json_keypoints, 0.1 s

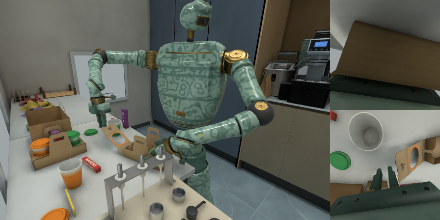R 431 -313 102, -2 8 -100, 0 100 8, 17. L 433 -23 26, 0 -81 -58, 100 0 0, 107. Base. Camera 967 355 456, -83 -46 -32, -49 87 1
{"right": {"points": [432.7, -322.1, 222.0, 430.7, -331.6, 100.9, 430.7, -294.4, 103.7]}, "left": {"points": [433.2, 74.4, 95.6, 496.8, -22.9, 25.6, 370.1, -23.2, 25.6]}, "base": [0.0, 0.0, 0.000]}

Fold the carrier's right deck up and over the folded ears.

{"right": {"points": [432.9, -303.4, 216.4, 431.9, -309.1, 93.5, 432.0, -255.7, 103.0]}, "left": {"points": [432.7, 76.1, 87.7, 495.3, -23.2, 19.7, 368.6, -22.7, 20.3]}}
